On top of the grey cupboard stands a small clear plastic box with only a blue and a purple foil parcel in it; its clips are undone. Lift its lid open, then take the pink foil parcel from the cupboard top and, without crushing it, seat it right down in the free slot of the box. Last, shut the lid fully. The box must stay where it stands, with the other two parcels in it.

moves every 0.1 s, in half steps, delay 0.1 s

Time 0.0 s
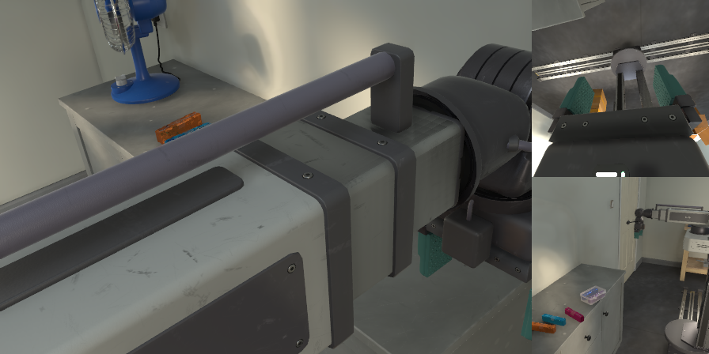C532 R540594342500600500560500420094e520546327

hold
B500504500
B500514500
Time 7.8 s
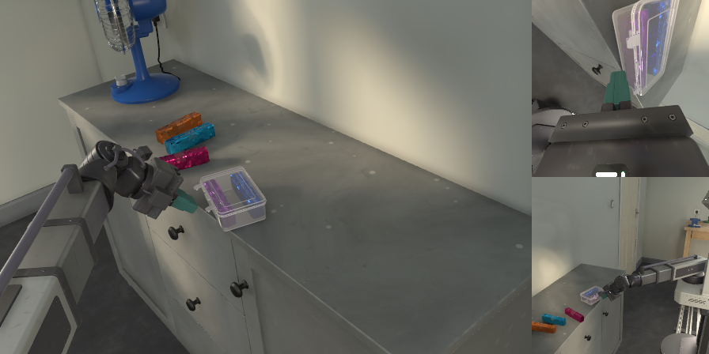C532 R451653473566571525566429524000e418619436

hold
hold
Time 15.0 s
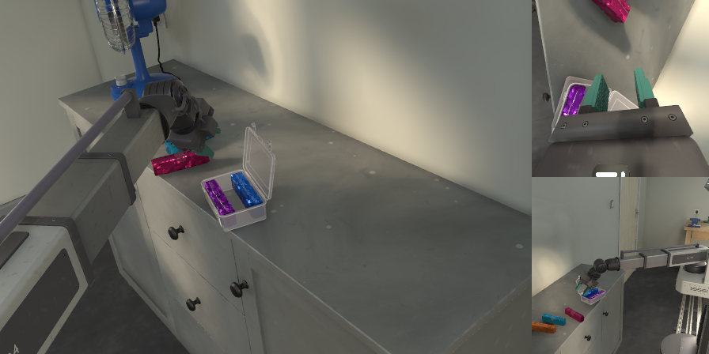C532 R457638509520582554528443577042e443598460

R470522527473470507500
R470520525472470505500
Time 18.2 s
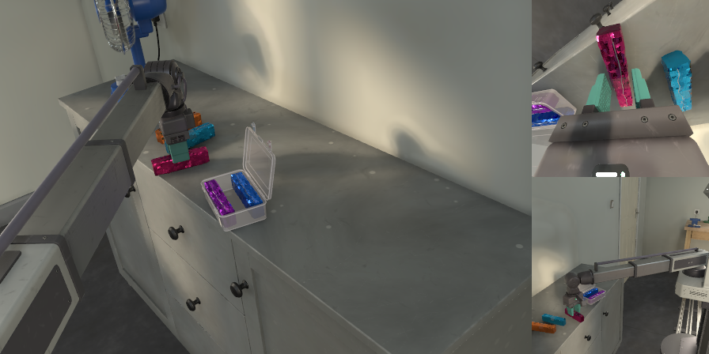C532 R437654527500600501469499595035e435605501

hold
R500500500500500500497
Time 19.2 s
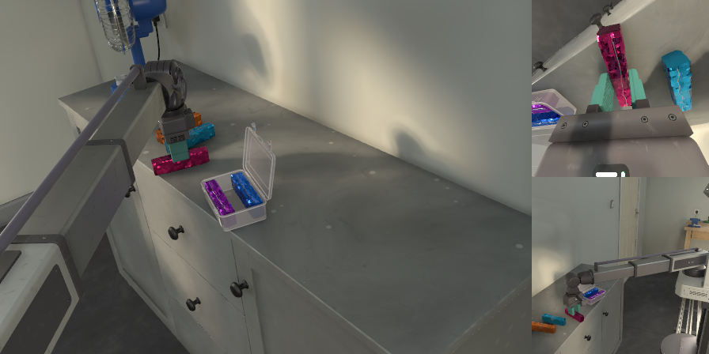C532 R437653527500600501469499595027e435605501

R500454500e501460502
R500448500e500454500
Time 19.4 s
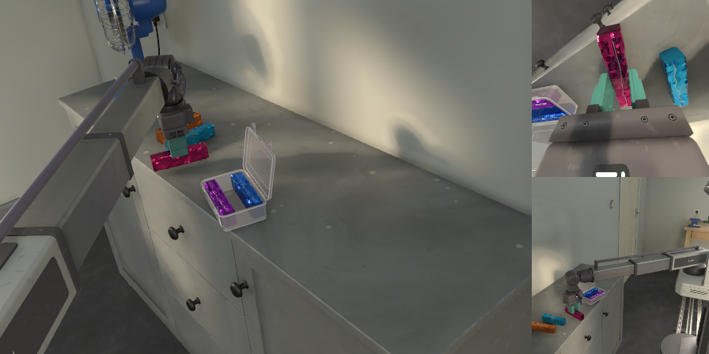C532 R437648527500600501469499595027e435599501

R500450500e500454500
R500462500e500462500
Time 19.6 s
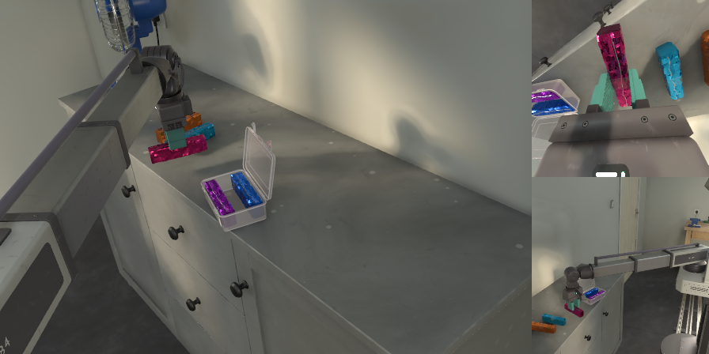C532 R437643527500600501469499595027e435594501

R500480500e500480500
hold
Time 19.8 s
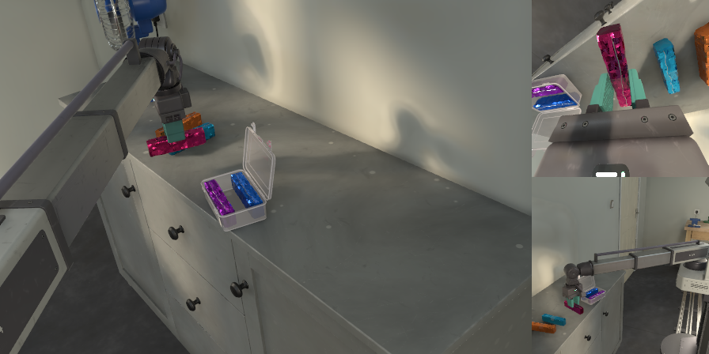C532 R437640527500600501469499595027e435592501

hold
hold
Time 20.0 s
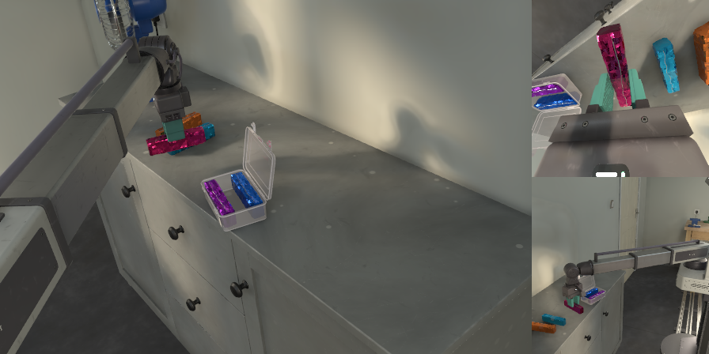C532 R437640527500600501469499595027e435592501

hold
R506500490500508500500
R513500480500518500500
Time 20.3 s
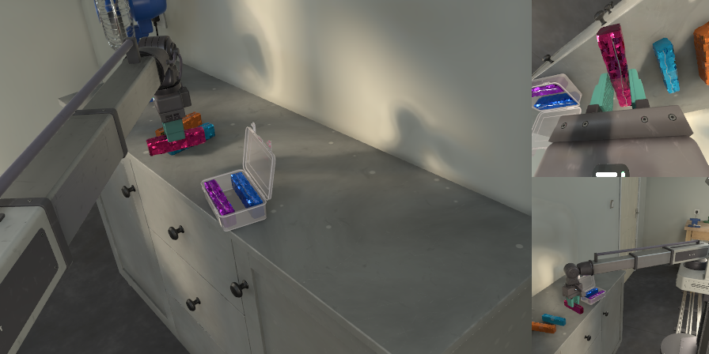C532 R437640526500600501469499595027e435592501

R521500471500528500500
R526500466500534500500
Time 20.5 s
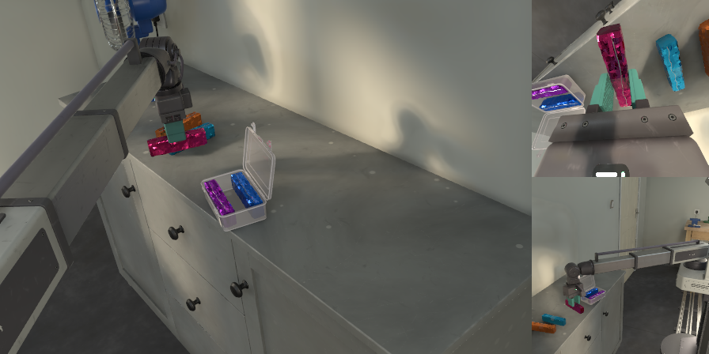C532 R439640525500600501475499597027e436592499

R527500463500536500500
R527500462498536501500
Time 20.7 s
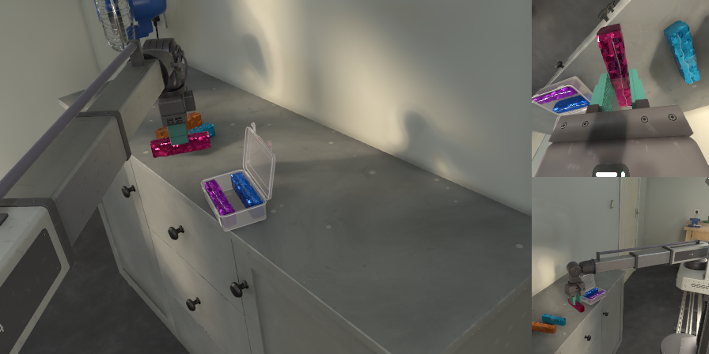C532 R441640521500600501487499599027e438592496

R525500462498536501500
R525500464500536500500
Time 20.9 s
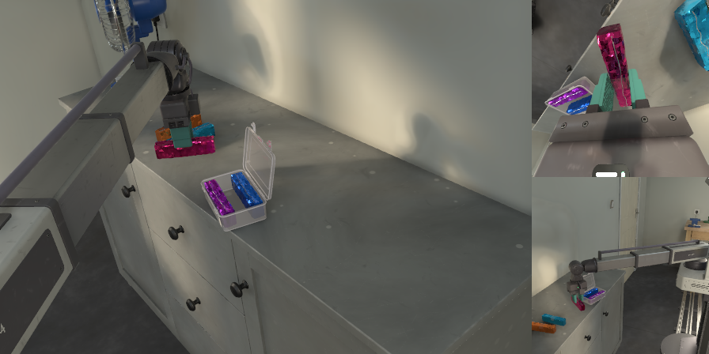C532 R444640517500600500500500600027e441592492

R527500463500536500500
R527500463500536500500
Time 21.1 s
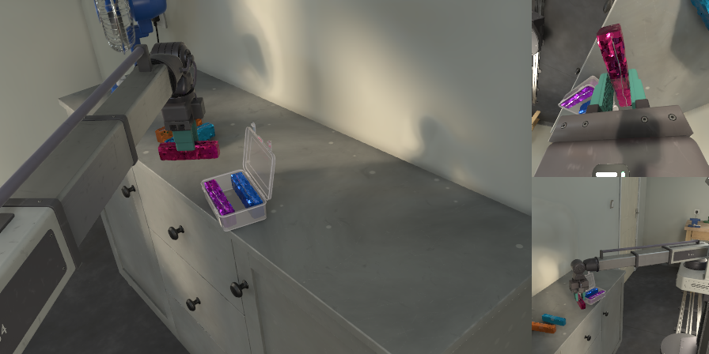C532 R447640513500600500514500599027e443592488

R527500463500536500500
R527500463500536500500
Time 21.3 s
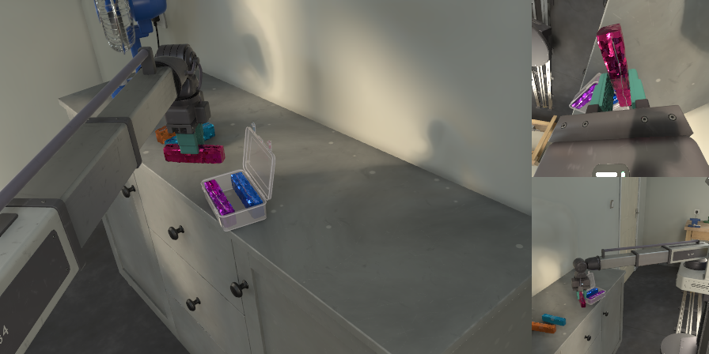C532 R450640508500600501530500595027e447592482

R527500462500534500500
R525500462500534500500
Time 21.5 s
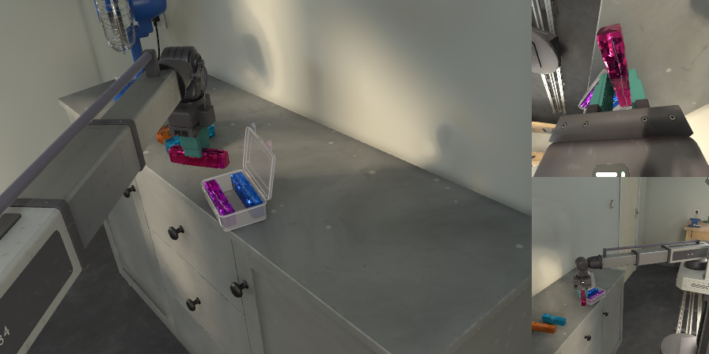C532 R454640504500600501543500590027e449592478

R525500464498536499500
R527500463498536501500
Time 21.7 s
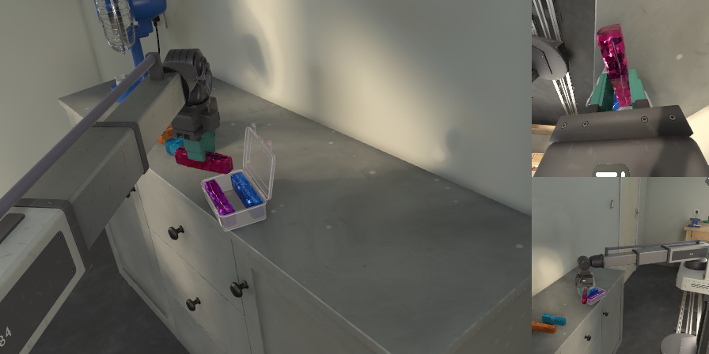C532 R455640501500600501551499586027e450592476

R527500463500536500500
R525500464500536500500
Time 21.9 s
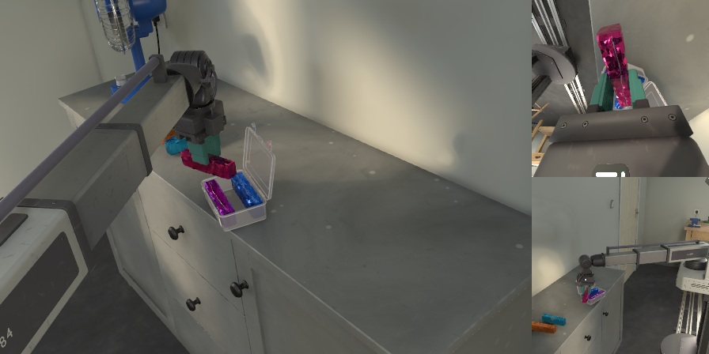C532 R458640497500600500563500578027e453592473

R525500464500534500500
R527500463500536500500
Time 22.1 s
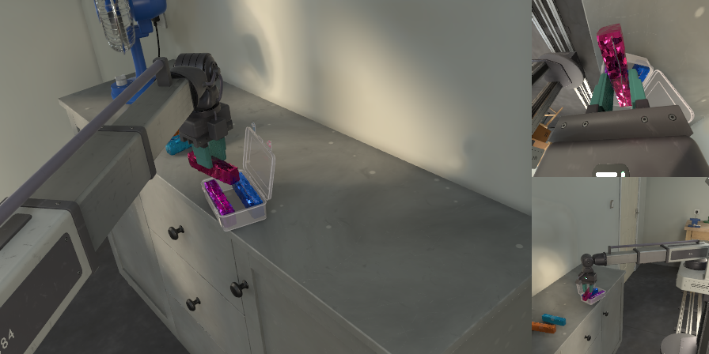C532 R461640493500600500573500569027e455592469

R527500462500536500500
R525500464500534500500
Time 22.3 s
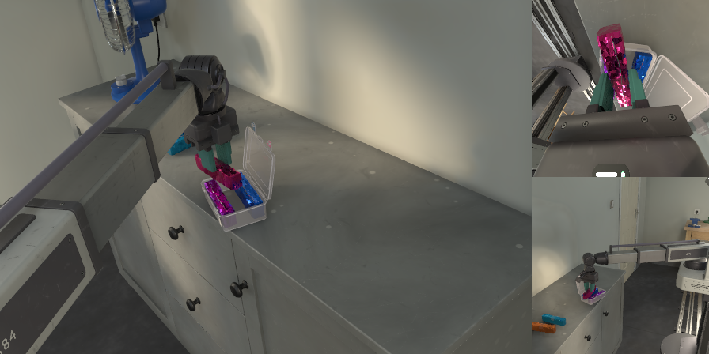C532 R464640489500600500581500559027e457592465

R523500469500530500500
R516500477498524501500
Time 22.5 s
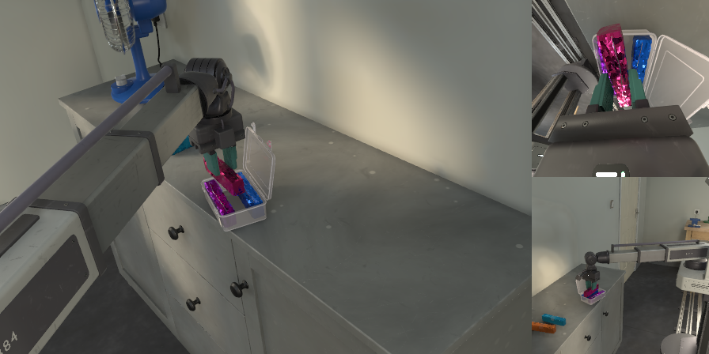C532 R467640485500600501588500547027e460592461

R512500484498516499500
R508500490499508498500
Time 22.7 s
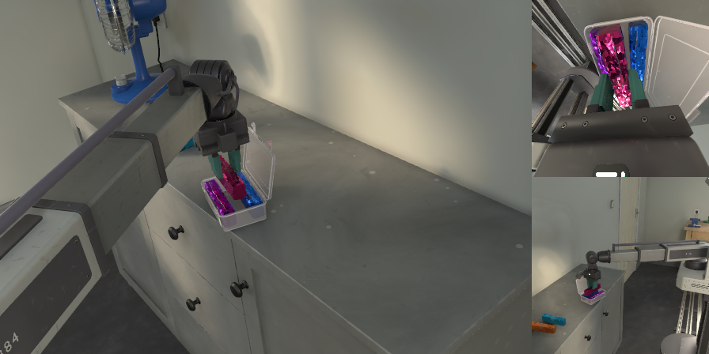C532 R469640483500600500592500539027e461592459

R503500495500504500500
hold
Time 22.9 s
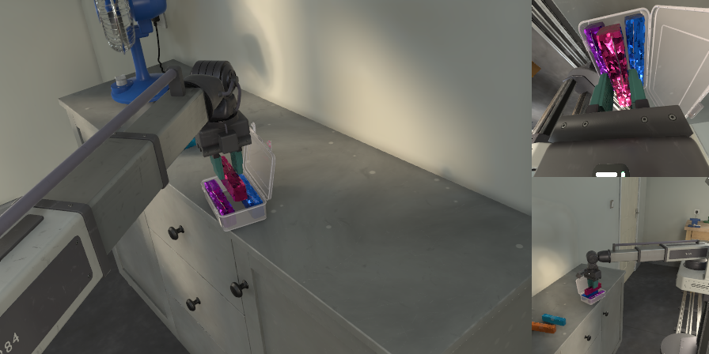C532 R470640482500600500593500536027e462592458

hold
hold
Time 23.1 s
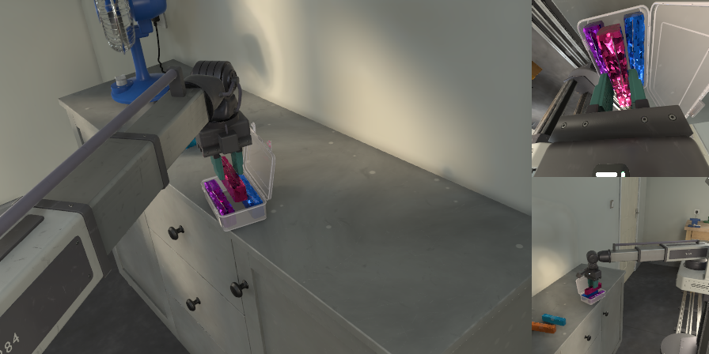C532 R470640481500600500594500535027e462592458

hold
R500510500e499510498
R500526500e499528498
